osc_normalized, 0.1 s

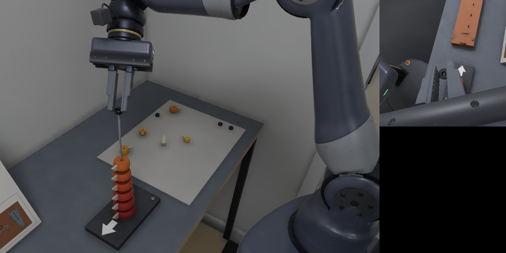R 401 311 324, -52 40 -76, 62 78 -2, 14. Base. Camera -69 516 661, 62 -51 -60, -58 -81 8

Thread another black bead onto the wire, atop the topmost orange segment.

[0.000, 0.000, -0.027, 0.000, 0.000, 0.000, 1.00, 0.000, 0.000, 0.000]
